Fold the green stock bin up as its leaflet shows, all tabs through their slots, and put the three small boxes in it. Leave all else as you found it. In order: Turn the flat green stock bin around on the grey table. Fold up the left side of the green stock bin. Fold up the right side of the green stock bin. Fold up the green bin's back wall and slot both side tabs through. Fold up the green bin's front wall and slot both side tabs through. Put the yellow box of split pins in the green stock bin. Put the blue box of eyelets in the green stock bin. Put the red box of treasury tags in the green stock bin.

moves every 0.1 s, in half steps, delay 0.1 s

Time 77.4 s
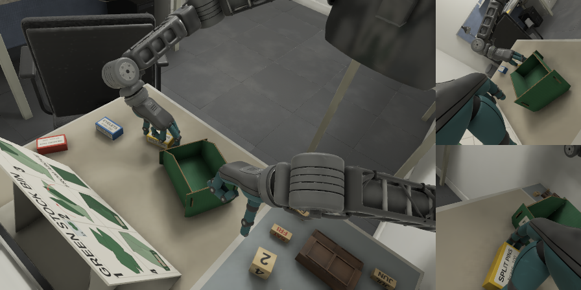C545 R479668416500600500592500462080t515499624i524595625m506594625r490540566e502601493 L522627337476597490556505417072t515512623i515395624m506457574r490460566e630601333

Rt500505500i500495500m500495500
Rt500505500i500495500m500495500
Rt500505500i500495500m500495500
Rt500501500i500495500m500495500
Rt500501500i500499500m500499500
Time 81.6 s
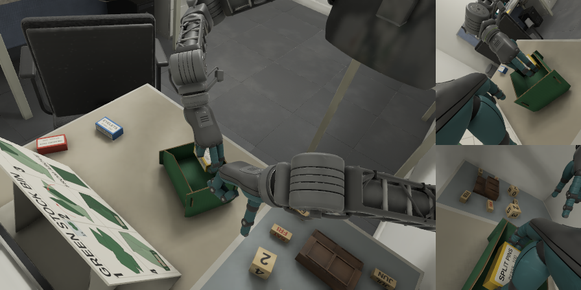C545 R512651384500600501546500411066t515506624i524588625m506588625r490543555e504603493 L522627337476597490556505417072t515512623i515395624m506457574r490460566e630601333

R502574500
R502556502
R500538500
R498530500
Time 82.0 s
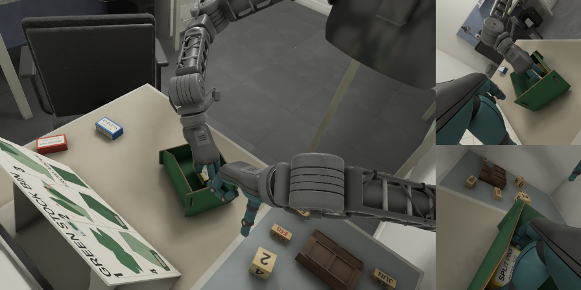C545 R512664384500600500547500412066t515506624i524588625m506588625r490543555e506607493 L522627337476597490556505417072t515512623i515395624m506457574r490460566e630601333

R500524500
R500514500
hold
hold
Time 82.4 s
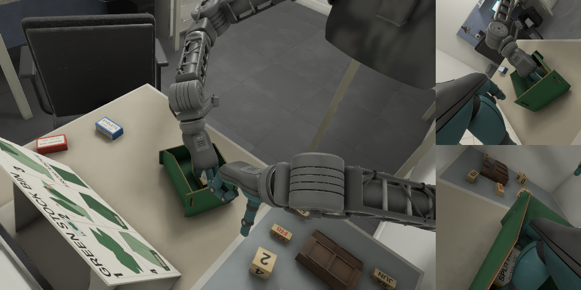C545 R512667384500600500547500412066t515506624i524587625m506588625r490543555e507608493 L522627337476597490556505417072t515512623i515395624m506457574r490460566e630601333

hold
R500504502t501509500i500496500m500495500
Rt500501500i500500501m500500501
Rt500498500i500502500m500502500
Rt500496500i500504500m500504500
Rt500491500i500509500m500509500r500499503
Rm500508500r500499505
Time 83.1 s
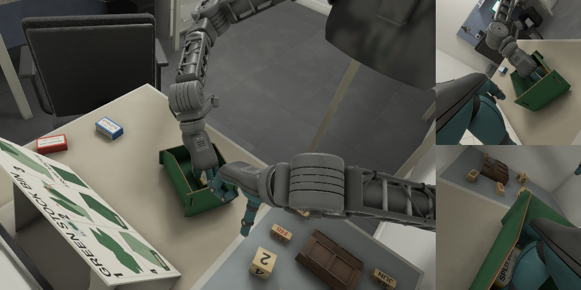C545 R512667384500600500547500412078t516500624i524594626m506593625r490542556e507608493 L522627337476597490556505417072t515512623i515395624m506457574r490460566e630601333

Rt500496500i500504500m500504500r500499505
Rr500499506
R500486498i500499500r500499505
R500462498r500499504
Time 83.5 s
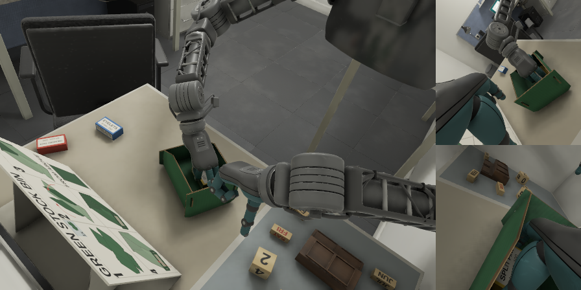C545 R512666384500600500547500412086t515496624i524597626m506597625r490541564e507608493 L522627337476597490556505417072t515512623i515395624m506457574r490460566e630601333

R498438500
R498420500
R500412498
R500412500
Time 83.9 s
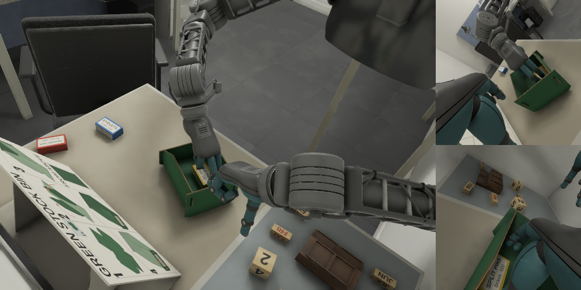C545 R512650384500600500547500412086t515496624i524597626m506597625r490540566e504603494 L522627337476597490556505417072t515512623i515395624m506457574r490460566e630601333

R500422500
R500436500
R500458500
R500482500
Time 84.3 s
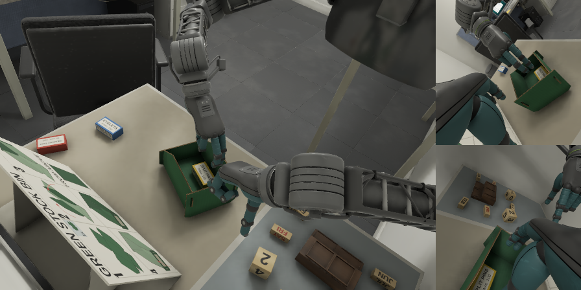C545 R512637384500600500547500412086t515496624i524597626m506597625r490540566e502599493 L522627337476597490556505417072t515512623i515395624m506457574r490460566e630601333

hold
hold
B504500500
B517501500
B531503500
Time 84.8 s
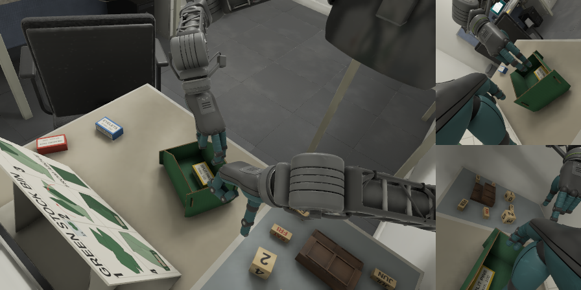C545 R512637384500600500547500412086t515496624i524597626m506597625r490540566e500599491 L521627337476597490556505417072t515512623i515395624m506457574r490460566e628601331

B539504500
B535503500
B521501500
hold
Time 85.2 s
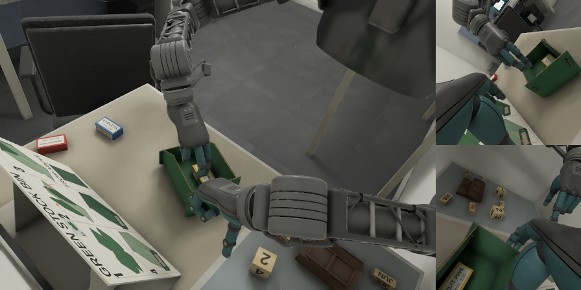C545 R501636371500600500547500412086t515496624i524597626m506597625r490540566e491599480 L511627324476596490556505417072t515512623i515395624m506457574r490460566e619601320

R506504508
hold
hold
hold
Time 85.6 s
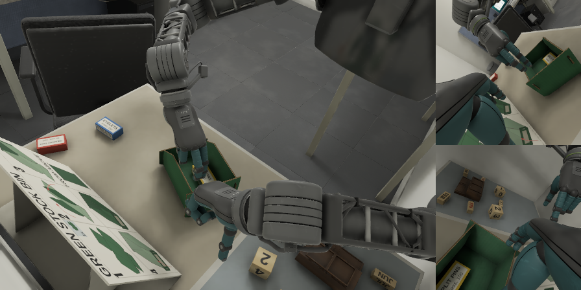C545 R502636372500600500547500412086t515496624i524597626m506597625r490540566e491599481 L512627325476597490556505417072t515512623i515395624m506457574r490460566e619601320

hold
hold
hold
R496500504
